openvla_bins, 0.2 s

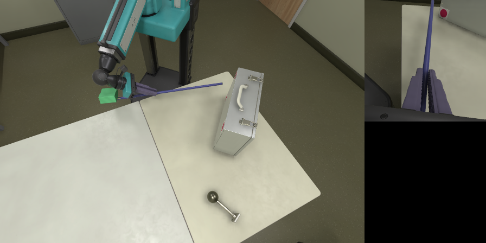R -155 -160 912, 79 14 60, 19 87 -46, 11. Camera 825, 2 -47 -88

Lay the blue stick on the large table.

99 138 122 126 141 153 0
